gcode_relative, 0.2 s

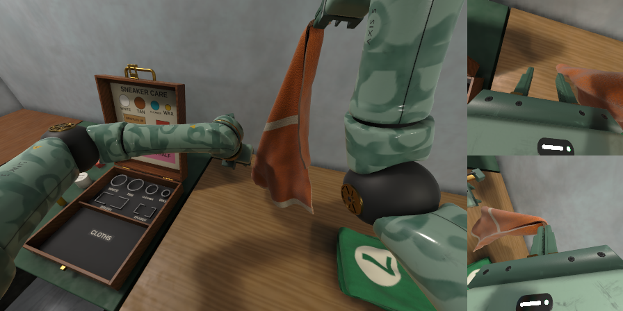R 562 -2 565, 81 17 -57, 57 1 82, 3. L 589 148 186, 57 0 -82, 1 -100 0, 45. Base. Head 17 40. Camera 152 25 592, 73 23 -65, 29 -96 0

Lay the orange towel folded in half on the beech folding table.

T1 G91 G1 X0.0 Y0.0 Z0.0 A0.0 B0.0 C0.0 S0.3
T2 G91 G1 X-4.3 Y2.9 Z2.0 A-0.1 B-2.0 C-2.2 S49.4
